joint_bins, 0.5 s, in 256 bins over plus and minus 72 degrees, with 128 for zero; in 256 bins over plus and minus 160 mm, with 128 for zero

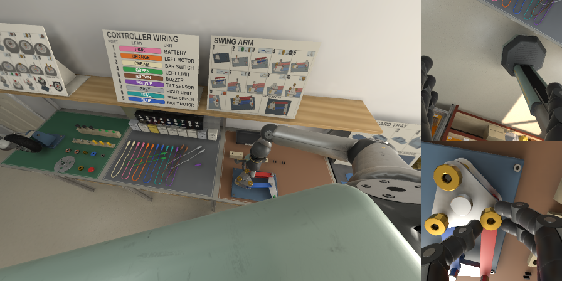R joints 36 57 -68 109 -73 -33 139, 370 -291 890, 0 0 -100, 99 -14 0, 20, tips 0 -20 145, 23 12 146, 0 18 146, -23 80 144. L joints 9 139 5 117 -77 50 -148, 361 428 1402, 0 0 -100, 0 -100 0, 126, tips 0 76 145, 23 -74 147, 0 -74 147, -23 -74 147. Torso joints 923. Base. Head -13 56. Camera 123 -16 1637, 54 -13 -83, -22 -97 0

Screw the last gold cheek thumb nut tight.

136 128 118 127 131 131 28 59 128 122 128 128 137 128 128 131 128 128 140 121 128 128 128 128 128 128 128 255 128 128 128 128 128 128 128 128 128 128 128 128 128 128 128 128 128 128
